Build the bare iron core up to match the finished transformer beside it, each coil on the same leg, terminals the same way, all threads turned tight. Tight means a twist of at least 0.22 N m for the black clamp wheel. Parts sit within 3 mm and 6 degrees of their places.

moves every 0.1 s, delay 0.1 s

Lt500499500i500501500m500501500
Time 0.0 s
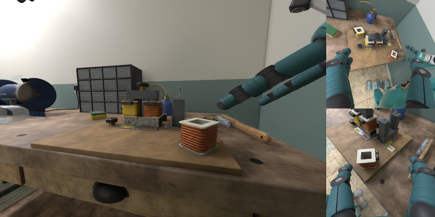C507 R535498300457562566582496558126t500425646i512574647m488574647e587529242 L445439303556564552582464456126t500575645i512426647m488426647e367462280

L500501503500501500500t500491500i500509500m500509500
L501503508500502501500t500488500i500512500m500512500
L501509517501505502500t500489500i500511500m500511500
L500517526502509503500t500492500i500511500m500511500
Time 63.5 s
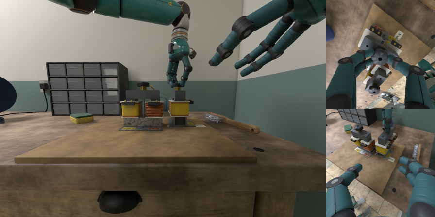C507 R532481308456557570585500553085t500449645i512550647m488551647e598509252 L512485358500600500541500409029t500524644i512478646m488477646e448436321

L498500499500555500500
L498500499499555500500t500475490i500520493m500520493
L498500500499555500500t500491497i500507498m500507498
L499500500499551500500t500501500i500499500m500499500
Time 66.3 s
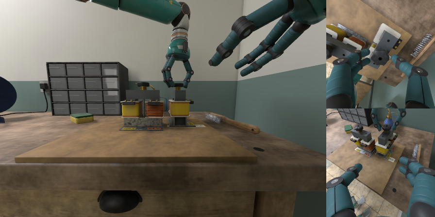C507 R532481308456557570585500553085t500449645i512550647m488551647e598509253 L512485358500600500583500555047t500532646i512468647m488468646e449430318

L500500500501445500500
L499499500501446500500e502490495
L499500500500446500500
L500500500500445501500
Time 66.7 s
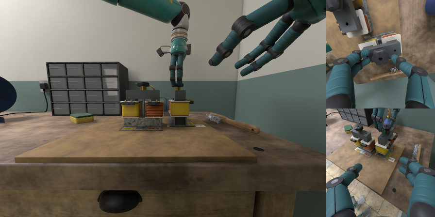C507 R532481308456557570585500553085t500449645i512550647m488551647e598509253 L512485358500600500526500596047t500532646i512468647m488468646e450427316

L500500500501445501500
L500499500501445500500
L499500500500446500500
L499500500500445500500e506491495
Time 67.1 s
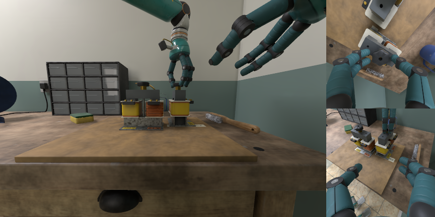C507 R532480308456557570585500553085t500449645i512550647m488551647e598508253 L511485358500600500439500579047t500532646i512468647m488468646e451424315

L500500499500445500500
L501499499501445500500
L500501500501453501500t500495500i500505500m500505500
L500500500500473500500
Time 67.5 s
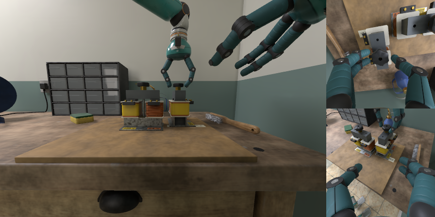C507 R532481308456557570585500553085t500449645i512550647m488551647e598509253 L511485358500600500400500509047t500532646i512468647m488468646e453421312

L500500500500490500500t500495500i500505500
L499500500500497500500t500495500i500505500m500504500
L500500500500508500500t500495500i500505500m500504500
L500500500499530500500t500495500i500505500m500504500
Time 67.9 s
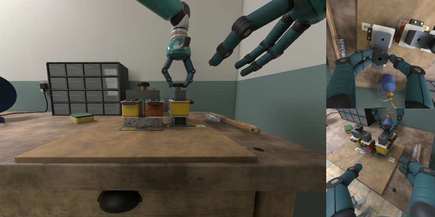C507 R532481308456557570585500553085t500449645i512550647m488551647e598509253 L511485358500600500401500483036t500527646i512474647m488473646e454420311

L500500500499548500500t500497499i500502500m500502500
L500500500500554500500t500483494i500512496m500512497
L500501500500555499500t500471487i500521492m500521493e496506505
L501500500499555499500t500466482i500526489m500526489
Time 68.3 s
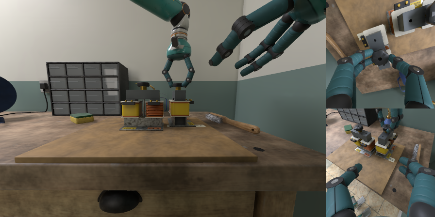C507 R532481308456557570585500553085t500449645i512550647m488551647e598509252 L511485358500600500409500542032t500525646i512476647m488475647e452423313

L501500500499555500500t500467483m500526490
L501500500500555500500t500467483i500526490m500526490
L501499499500555500500
L501499499500556500500
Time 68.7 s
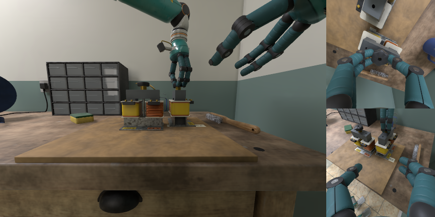C507 R532481308456557570585500553085t500449645i512550647m488551647e598508253 L511485358500600500469500595029t500523645i512477646m488476646e451426316

L501500499499556500500e498505502
L501499498499555500500
L501499498499555500500
L500500498499555499500
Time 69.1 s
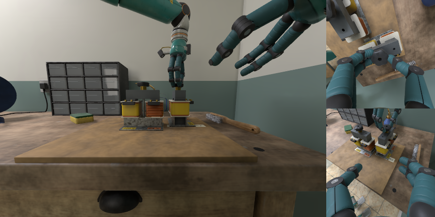C507 R532481308456557570585500553085t500449645i512550647m488551647e598509252 L512485358500600500549500587029t500523645i512477646m488476646e450429317

L500500498499555499500
L500500498500555500500e498504502
L499500498500555500500
L499500498499555500500
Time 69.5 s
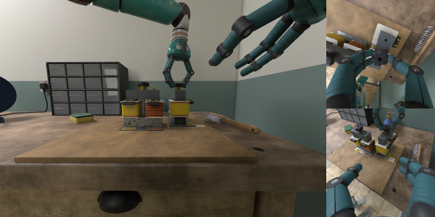C507 R532481308456557570585500553085t500449645i512550647m488551647e598509252 L512485358500600500597500523029t500523645i512477646m488476646e449432319

L499500498499556500500
L499500498499556500500
L498500499499555500500e498503501
L498500499499555500500
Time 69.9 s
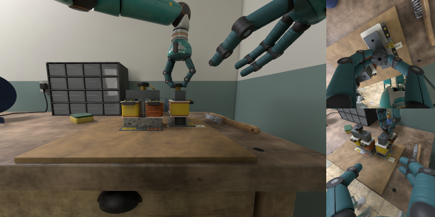C507 R532481308456557570585500553085t500449645i512550647m488551647e598509252 L512485358500600500588500453029t500523645i512477646m488476646e448435320

L498500499499555500500
L498500499499555499500
L498500500499555499500
L498500500500555500500
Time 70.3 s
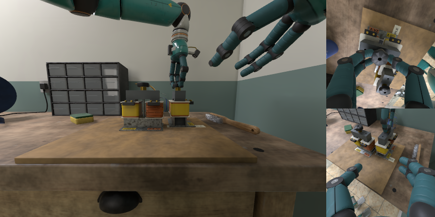C507 R532481308456557570585500553085t500449645i512550647m488551647e598509252 L512486357500600500515500401029t500523645i512477646m488476646e448437321

L498500500500555500500t500479492i500516495m500517495e500501501
L499500501499555500500t500496499i500503499m500503499
L499500501499547500500t500501500i500499500m500499500
L499500500499526500500t500502500i500498500m500498500
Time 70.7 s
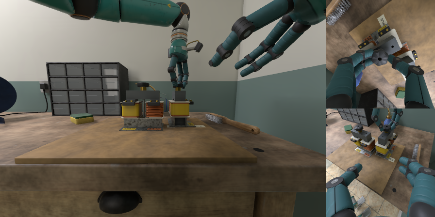C507 R532481308456557570585500553085t500449645i512550647m488551647e598509252 L511486357500600500446501416030t500523645i512477646m488476646e447439322

Lt500503500i500497500m500497500
Lt500506500i500494500m500495500
Lt500506500i500494500m500494500
Lm500497500
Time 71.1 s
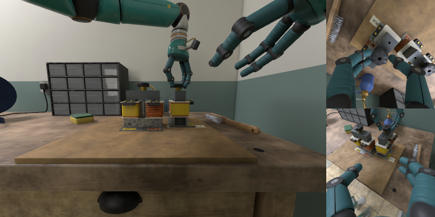C507 R532481308456557570585500553085t500449645i512550647m488551647e598509252 L511486358500600500422500438037t500527645i512473646m488472646e447440322

Li500498500
L501500500501486500500
L501500500501464500500
L500500500500450500500
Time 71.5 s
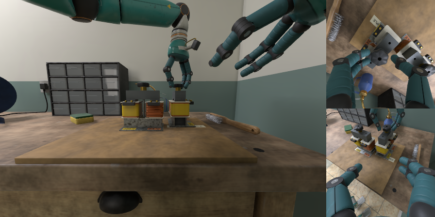C507 R532481308456557570585500553085t500449645i512550647m488551647e598509252 L511486357500600500423500436046t500532645i512468646m488469646e448439322

L500500500500446500500
L501500500501445501500e502493497
L501500500501445501500
L501499500500445500500
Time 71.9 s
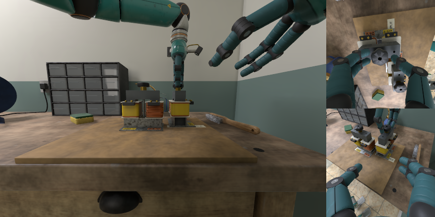C507 R532481308456557570585500553085t500449645i512550647m488551647e598509252 L512486358500600500496500400046t500532645i512468646m488469646e448437321

L500499500500445500500
L500500500500445500500e501492497
L500500500501445501500
L501500500501446501500
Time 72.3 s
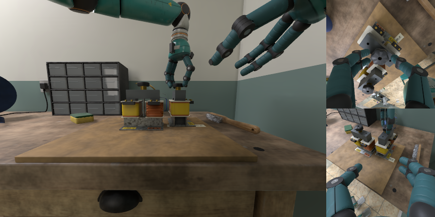C507 R532481308456557570585500553085t500449645i512550647m488551647e598508253 L512485358500600500571500429046t500532645i512468646m488469646e448435320

L501501501501446500500
L500500501500445500500
L499499500500445500500
L500499500501445501500e501493496
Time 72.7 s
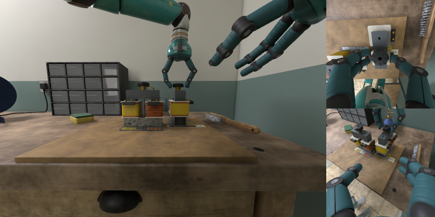C507 R532481308456557570585500553085t500449645i512550647m488551647e598509252 L512485358500600500600500503046t500532645i512468646m488469646e449433319

L500500501501445501500
L500500501500446500500e503492496
L500500500500445500500
L500500500501445501500
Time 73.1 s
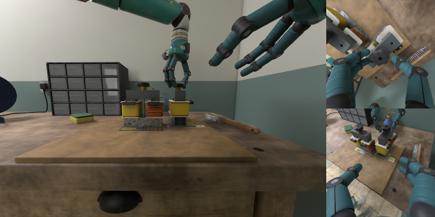C507 R532481308456557570585500553085t500449645i512550647m488551647e598509253 L512485358500600500566500575046t500532645i512468646m488469646e450430318

L500500500501445501500
L499500500501445500500
L499499500501445500500e502491495
L499500500500446500500
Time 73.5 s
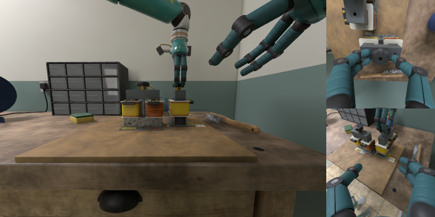C507 R532481308456557570585500553085t500449645i512550647m488551647e598508253 L512485358500600500500500600046t500532645i512468646m488469646e450427316

L500500499500446500500
L500500500500445500500
L500500500501445501500
L500500499501446501500e506490493
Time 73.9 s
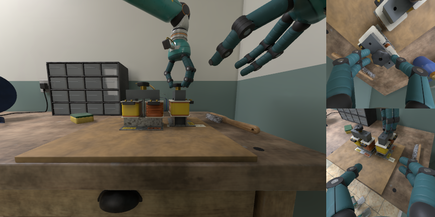C507 R532481308456557570585500553085t500449645i512550647m488551647e598508253 L511485358500600500420500560046t500532645i512468646m488469646e452424314

L500500499500445500500i500501500
L500499500500458500500t500496500i500505500m500505500
L500500500500479500500
L500500500501493500500t500496500i500505500
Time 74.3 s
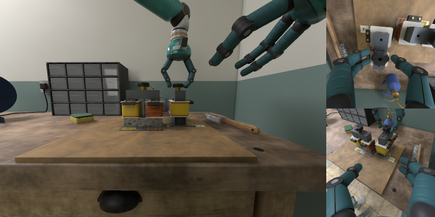C507 R532481308456557570585500553085t500449645i512550647m488551647e598509253 L511485358500600500401500490045t500532645i512470646m488469646e454420312

Lt500496500i500505500m500505500
L500500500500514500500t500496500i500505500m500505500
L500500500499537500500t500496500i500505500
L500501501499551500500t500501500i500501500m500499500
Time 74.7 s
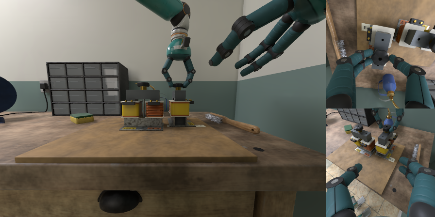C507 R532481308456557570585500553085t500449645i512550647m488551647e598509253 L511485358500600500400500491035t500527645i512475646m488475647e453420312

L500501501499555500500t500487496i500509497m500510497
L500501501499555499500t500474489i500519493m500520493e497506504
L500500501499555499500t500465484i500526490m500526490
L501500500500555499500t500467484m500526490
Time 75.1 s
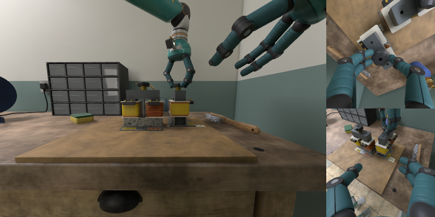C507 R532481308456557570585500553085t500449645i512550647m488551647e598509253 L511485358500600500424500565031t500525645i512477646m488476646e452424314

L501500500500555500500m500527490
L502500500500555500500
L502500500499555500500i500525490
L502500499499556499500
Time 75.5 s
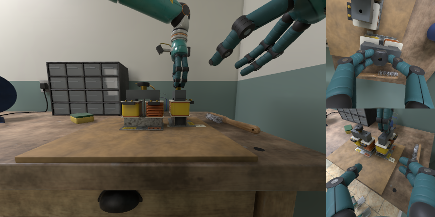C507 R532481308456557570585500553085t500449645i512550647m488551647e598509253 L511485358500600500495500600030t500524644i512478646m488476646e450427316

L502500499499556499500e499504502
L502500498500555499500
L502500498500555500500
L501500498499555500500
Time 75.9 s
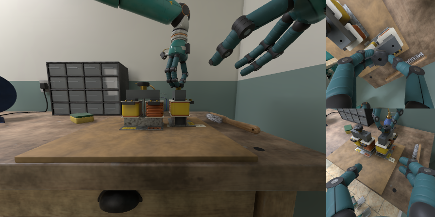C507 R532481308456557570585500553085t500449645i512550647m488551647e598509253 L512485358500600500563500578030t500524644i512478646m488476646e450430318

L501500497499555500500
L501500497499555499500
L500500497499556500500
L500500497499556500500e500504502
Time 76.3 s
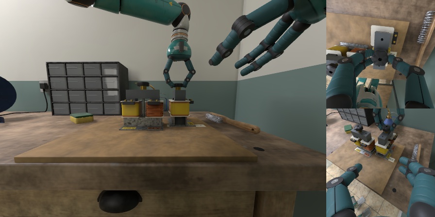C507 R532481308456557570585500553085t500449645i512550647m488551647e598508253 L512485358500600500600500507030t500524644i512478646m488476646e449433319

L499500497499555500500
L499500497499555499500
L499500498499555499500
L498500498499555500500e498503501
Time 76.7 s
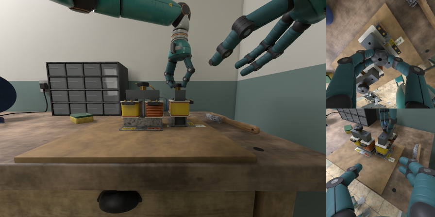C507 R532481308456557570585500553085t500449645i512550647m488551647e598509252 L512486358500600500573500431030t500524644i512478646m488476646e448436321

L498500498499556500500
L498500499499556500500
L498500499499555500500t500470486i500524491m500526490
L498500499499555500500t500485495i500512497m500513497
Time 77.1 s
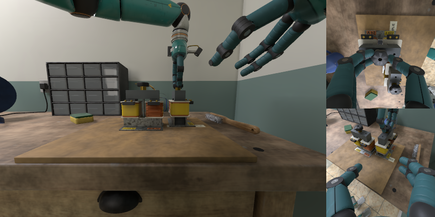C507 R532481308456557570585500553085t500449645i512550647m488551647e598509252 L512486358500600500488500401030t500524644i512478646m488476646e448438321

L498500500499555500500t500501500i500500501m500500501
L498500500499541500500t500502500i500499500m500498500e499501500
L499501500500519500500t500502500i500498500m500497500
L499501500t500503499i500497499m500497499
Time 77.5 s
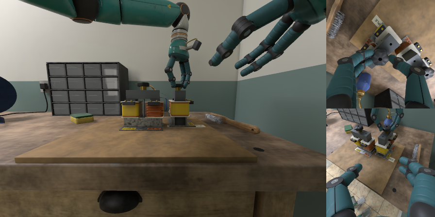C507 R532481308456557570585500553085t500449645i512550647m488551647e598509252 L512486358500600500424500435034t500526645i512476647m488475647e447440322

Lt500505500i500494500m500494500
Li500493500m500495500
L500500500499498500500t500503501i500495500m500497500
L501499500500482500500i500498500
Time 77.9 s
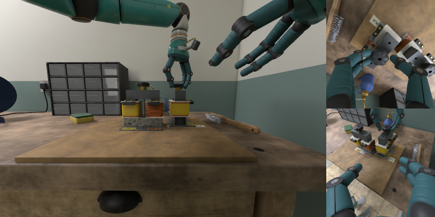C507 R532481308456557570585500553085t500449645i512550647m488551647e598509252 L511486358500600500422500438042t500530644i512472646m488471647e447440322

L501500500500461501500
L501500499500450501500
L500500499501447500500
L500499500501447500500e500493498
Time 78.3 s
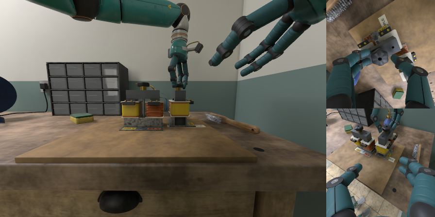C507 R532481308456557570585500553085t500449645i512550647m488551647e598509252 L512486357500600500459499409046t500532645i512468646m488469647e448439322

L500499500500447500500
L501499500500447500500
L501500500501446501500
L500500500501447501500
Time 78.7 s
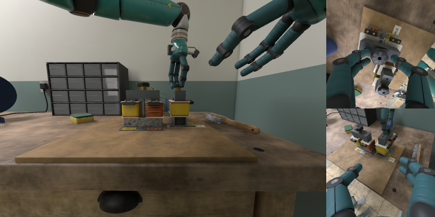C507 R532481308456557570585500553085t500449645i512550647m488551647e598509253 L512486357500600500528500404046t500532645i512468646m488469647e448437321

L500500500501447500500e502491497
L500500501500447500500
L500499500500447500500
L500500500500446500500
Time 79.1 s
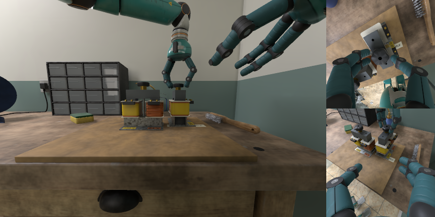C507 R532481308456557570585500553085t500449645i512550647m488551647e598508253 L512485358500600500592500462046t500532645i512468646m488469647e448433320

L500500501501446501500
L500500501501447501500
L500500500500447500500e503492497
L500500500500447500500
